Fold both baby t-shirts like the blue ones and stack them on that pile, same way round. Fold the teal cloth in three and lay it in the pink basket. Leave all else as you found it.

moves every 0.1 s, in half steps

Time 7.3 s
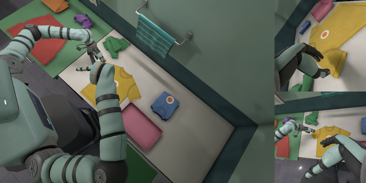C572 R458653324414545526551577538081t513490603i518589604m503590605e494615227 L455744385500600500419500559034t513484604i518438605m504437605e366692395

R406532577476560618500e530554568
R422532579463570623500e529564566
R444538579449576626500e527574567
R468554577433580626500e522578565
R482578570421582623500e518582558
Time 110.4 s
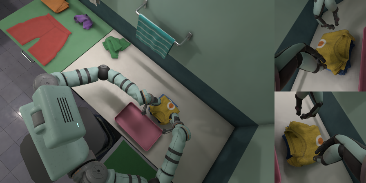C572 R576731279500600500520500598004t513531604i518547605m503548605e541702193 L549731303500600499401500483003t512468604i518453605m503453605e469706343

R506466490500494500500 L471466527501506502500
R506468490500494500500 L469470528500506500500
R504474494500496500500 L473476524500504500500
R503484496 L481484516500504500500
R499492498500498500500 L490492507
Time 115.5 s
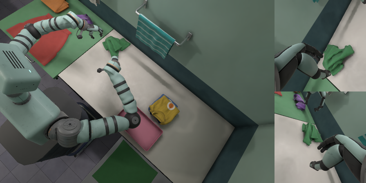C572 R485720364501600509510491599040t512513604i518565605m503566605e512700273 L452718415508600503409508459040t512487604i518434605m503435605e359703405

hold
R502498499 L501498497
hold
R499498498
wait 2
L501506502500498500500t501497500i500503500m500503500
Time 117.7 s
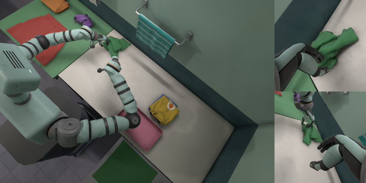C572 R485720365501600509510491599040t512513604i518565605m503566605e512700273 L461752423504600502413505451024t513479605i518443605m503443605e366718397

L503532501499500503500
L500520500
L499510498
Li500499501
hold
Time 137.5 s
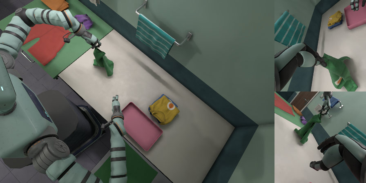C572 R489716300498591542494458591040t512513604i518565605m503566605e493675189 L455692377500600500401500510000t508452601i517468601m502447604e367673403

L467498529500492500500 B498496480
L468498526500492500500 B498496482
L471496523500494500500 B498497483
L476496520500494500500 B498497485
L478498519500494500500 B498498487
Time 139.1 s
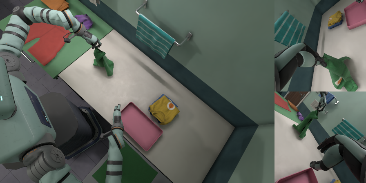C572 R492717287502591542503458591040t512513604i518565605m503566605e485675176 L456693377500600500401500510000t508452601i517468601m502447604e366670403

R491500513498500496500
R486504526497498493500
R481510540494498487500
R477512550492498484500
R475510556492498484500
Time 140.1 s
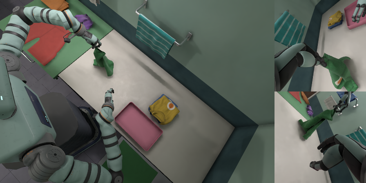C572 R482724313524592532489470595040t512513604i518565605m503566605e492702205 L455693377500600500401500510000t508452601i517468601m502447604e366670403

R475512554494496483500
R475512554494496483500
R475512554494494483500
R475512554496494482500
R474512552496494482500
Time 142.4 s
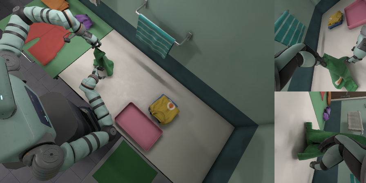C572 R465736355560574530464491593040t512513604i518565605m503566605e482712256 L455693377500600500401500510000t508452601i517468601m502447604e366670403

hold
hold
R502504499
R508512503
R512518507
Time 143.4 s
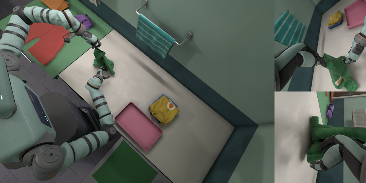C572 R471744359560574530464491593040t512513604i518565605m503566605e481712257 L455693377500600500401500510000t508452601i517468601m502447604e366670403

R516524510
R516522510
R511516506
R506510504
R503504501
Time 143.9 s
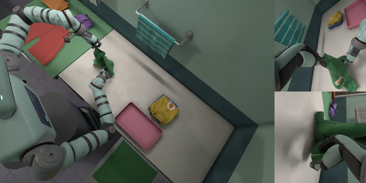C572 R475751362560574530464491593040t512513604i518565605m503566605e480713258 L455693377500600500401500510000t508452601i517468601m502447604e366670403

hold
hold
hold
Rt500502500i500499500m500499500
Rt500506500i500495500m500495500
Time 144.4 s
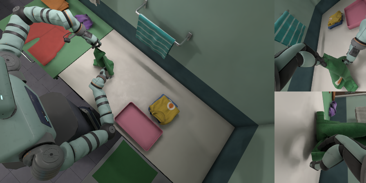C572 R475751362560574530464491593039t513514604i518565605m503565605e480713258 L455693377500600500401500510000t508452601i517468601m502447604e366670403

hold
Rt500505500i500495500m500495500
Rt500504500i500495500m500495500
Rt500504500i500496500m500495500
Rt500504500i500495500m500495500
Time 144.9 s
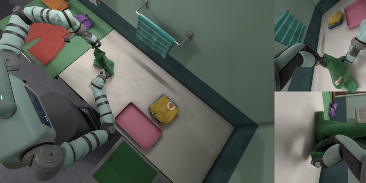C572 R475751362560574530464491593024t513521604i518557605m503557605e480713258 L455693377500600500401500510000t508452601i517468601m502447604e366670403

Rt500504500i500495500m500495500
Rt500504500m500495500
Rt500504500i500495500m500495500
Rt500504500i500495500m500495500
Rt500504500i500495500m500495500
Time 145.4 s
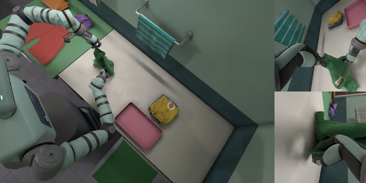C572 R475751362560574530464491593011t513527605i518550605m503550605e480713258 L455693377500600500401500510000t508452601i517468601m502447604e366670403

Rt500504500i500495500m500495500
Rt500505500i500495500m500495500
Rt500505500i500495500m500495500
Rt500505500i500494500m500494500
Rt500505500i500494499m500494500
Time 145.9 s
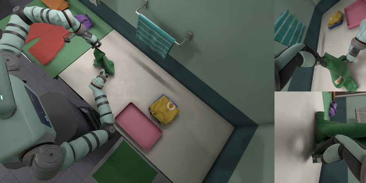C572 R475751362560574530464491593000t513531605i518544606m503543606e480713258 L455693377500600500401500510000t508452601i517468601m502447604e366670403

Rt500506500i500494499m501494500
Rt500508499m501497499
Rt502521492i498487494m501492495
Rt504535482i497479489m501487492
Rt506541475i496475485m502484491
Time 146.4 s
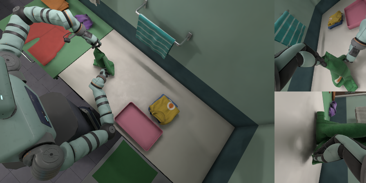C572 R475751362560574530464491593000t513532606i518540605m503540606e480713258 L455693377500600500401500510000t508452601i517468601m502447604e366670403

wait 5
Li498515490
hold
R498496496
R490492489499500503500e508492498 L500494500500502500500
R484488479496498506500e513490494 L501492502500506500500
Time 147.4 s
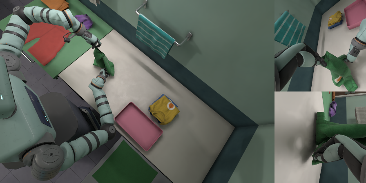C572 R474750361559575530464491593000t513533605i518541605m503539606e481712258 L455692377500600499401500511000t508452601i517467602m502447604e366670403

R476482472494496510500e512494488 L501490502502510499500
R469478468493496512500 L500490504502510499500
R466476470492496515500 L501488506500510500500
R466474470492496515500m502487491 L501488506500512500500
R465472472492494515500 L502488508500512500500
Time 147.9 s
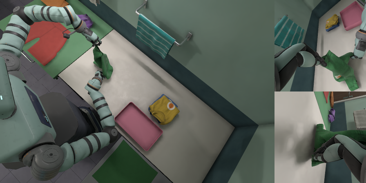C572 R466746354550582527462493592000t513533605i518541605m503539606e484711254 L456691379500600500402500519000t508452601i517467602m502447604e366670403

R466472474492494515500 L502486508500512500500
R467470476491496513500 L502484508502512499500
R466466479489496514500 L500484509502512499500
R466464483489494514500 L499486507500512500500
R465464486491496513500 L500486509500512500500
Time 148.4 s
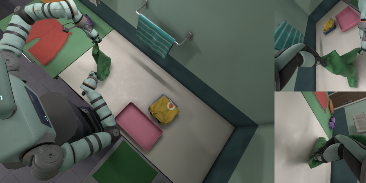C572 R455738348536591520457497590000t512533605i518540605m503539606e486707255 L456687382500600500405500532000t508452601i517467602m502447604e368670403

R464464488493496512500 L500486509500512500500
R464464490493496512500 L499484507500512500500
R463462493491496513500 L501484506500510500500
R464462495490496511500 L502484508502510499500
R465462496492496511500 L500484509502510499500
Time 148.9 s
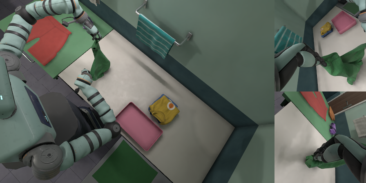C572 R446729346525596514455499589000t512533605i518540605m503539606e487702261 L457684385500600500409501541000t508452601i517467602m502447604e370669403

R466462498493496512500 L498484510501510502500
R467460500493496512500 L499482507501510502500
R468458502493496512500 L499482507500510500500
R469458504493498512500 L498482510500510500500
R470458507493498512500 L500480509502510499500
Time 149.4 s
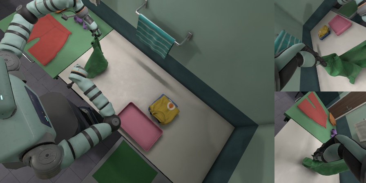C572 R435718346513599507452500588000t512533605i518540605m503539606e486694269 L456680389500600500414500551000t508452601i517467602m502447604e372667403

R470458507493498514500 L499482507502508499500
R472460506493498514500 L499482507500508500500
R471458509495498513500 L499480507500508500500
R471458509494498511500 L499480507500508500500
R471458509493498512500 L499480507500508500500
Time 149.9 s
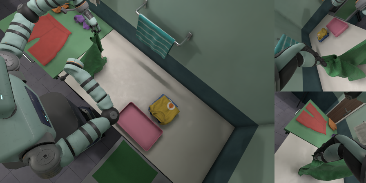C572 R427707349501600500450500587000t512533605i518540605m503539606e484687277 L456676392500600500419500558000t508452601i517467602m502447604e374665402

R472458511493498512500 L497480508500508500500
R475458512494498511500 L497478508500508500500
R475458512494498511500 L499478507502506499500
R474458515494498511500 L498480505502506499500
R476460514494500511500 L498480505500506500500
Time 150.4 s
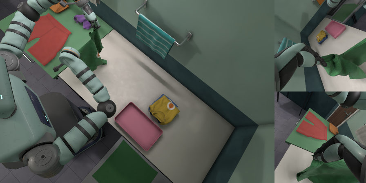C572 R419696353490599493448501586000t512533605i518540605m503539606e480678284 L456671395500600500423500564000t508452601i517467602m502447604e377662402

R483468510497500508500 L498482505500504500500
R487478506498500505500 L498488501
R494488501 L499492498
R497494499501500502500
hold
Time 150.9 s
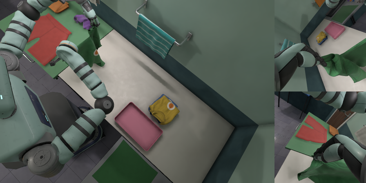C572 R416691356485598491448500586000t512533605i518540605m503539606e478675287 L456669396500600500424500565000t508452601i517467602m502447604e378660402

hold
hold
hold
L499496494
L501496493
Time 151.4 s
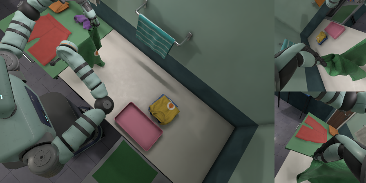C572 R416691356485598491448500586000t512533605i518540605m503539606e478676287 L456669396500600500424500565000t508452601i517467602m502447604e378660402

hold
hold
hold
hold
hold
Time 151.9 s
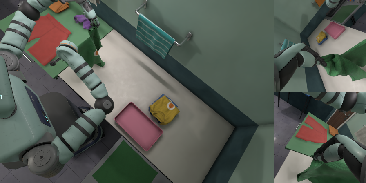C572 R416691356485598491448500586000t512533605i518540605m503539606e478676287 L456669396500600500424500565000t508452601i517467602m502447604e378660402

hold
hold
hold
hold
hold
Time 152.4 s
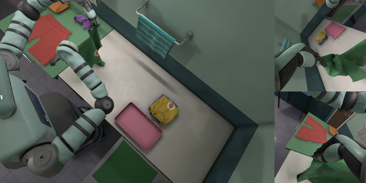C572 R416691356485598491448500586000t512533605i518540605m503539606e478676287 L456669396500600500424500565000t508452601i517467602m502447604e378660402

hold
R500494496
R499486498 L501494497500502500500
R496474502498500501500 L502492499
R495462504499502503500 L504488503
R495452504499502503500e490476511 L505486502500502500500
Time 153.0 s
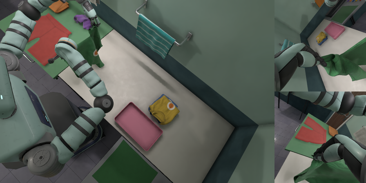C572 R416686357484598490449500586000t512533605i518540605m503539606e477672288 L457668396500600500425500566000t508452601i517467602m502447604e379660402

R495450504499502503500 L505484502
R494450505497502504500 L504484505
R496448506 L504486505
R496448506500502504500 L506486504502502499500
R494448505500502504500 L506484504
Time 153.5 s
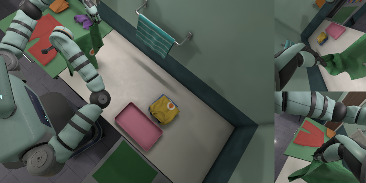C572 R415674359482598489450501587000t512533605i518540605m503539606e474662291 L458665398500600500425500566000t508452601i517467602m502447604e382657401

R495450504499502503500 L505484502500502500500
R495450504499500503500 L504486503
R494452505499500503500 L504486503
R495460504499502503500 L504488503
R496472502499502503500 L503490501
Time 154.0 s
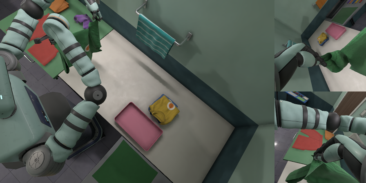C572 R414661361478597487451500587000t512533605i518540605m503539606e471652293 L460662400500600500426500567000t508452601i517467602m502447605e385655400

R499484498 L501494497502502499500
hold
L500496496500500500500
R498498496
hold
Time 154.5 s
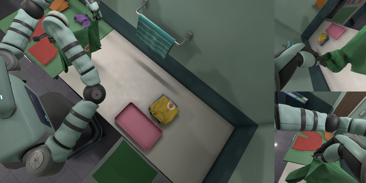C572 R413659362478597487451500587000t512533605i518540605m503539606e470651293 L460661400500600500427500568000t508452601i517467602m502447605e386655400

hold
hold
hold
hold
hold
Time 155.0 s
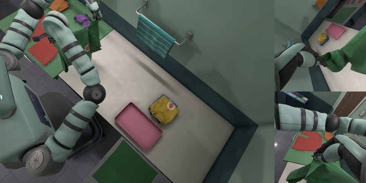C572 R413659362478597487451500587000t512533605i518540605m503539606e470651293 L460661400500600500427500568000t508452601i517467602m502447605e386655400

R496506500 L494498501
R493514503502500499500 L488498503500498500500
R490524507 L486498507500496500500
R486530509501500497500 L482498509500494500500
R486532509 L480498509500494500500
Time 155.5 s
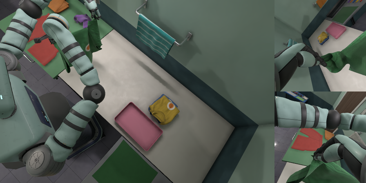C572 R411665364479597488451500587000t512533605i518540605m503539606e469655294 L457662402500600500425500566000t508452601i517467602m502447605e383655401

R486532509503500496500e498506501 L480498509501494502500
R486532509e500496500 L482498509501494502500
R488532508e498498501 L482498509500496500500
R488532508502500499500e494504505 L480498509500496500500
R486530509503500496500e493506503 L482500509500494500500
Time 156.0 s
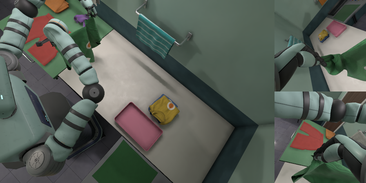C572 R408675367481597489451500587000t512533605i518540605m503539606e468655295 L452662406500600500422500562000t508452601i517467602m502447605e377655402

R490522507e493502503 L486498507
R495516503e496500502 L490498502500498500500
R501514493502500499500 L503504492
R509516487502498499500 L514510482500502500500
R517522481501498497500 L522518472502506499500
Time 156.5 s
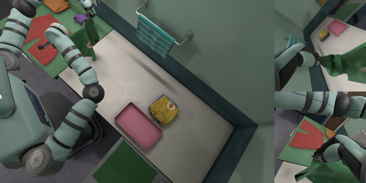C572 R408681368482598490451500587000t512533605i518540605m503539606e469656294 L452664406500600500421500561000t508452601i517467601m502447605e376656402

R521526475501498497500 L529524467502506499500
R523528474501496497500 L530524464500506500500
R523530474501496497500 L530526464500506500500
R523530474501498497500 L529526467500506500500
R522528472501496497500 L529526467
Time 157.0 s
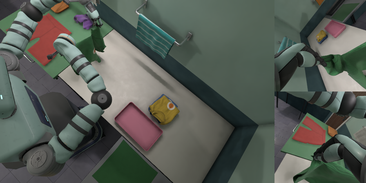C572 R414690362485598491449500586000t512533605i518540605m503539606e477663289 L460672397500600500424500565000t508452601i517467601m502447605e381662401

R524528471 L529528467499504498500
R524530471499496498500 L529528467499504498500
R524530471499496498500 L529530469500504500500
R526530470499496498500 L529530469500504500500
R526530470498496496500 L529528469500504500500
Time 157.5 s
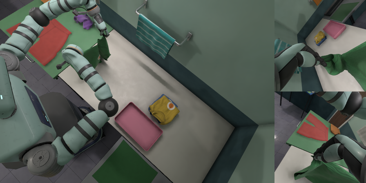C572 R421698355487599491446501584000t512533605i518540605m503540606e484670282 L468680390500600500427500568000t508452601i517467601m502447605e388668400

R526530470498496496500 L528530469502504499500
R526530470498496496500 L528530469
R526528470498496496500 L527530468500504500500
R526528470498496496500 L527530468e532530483
R528530469497496499500 L528530469499502498500e532530483
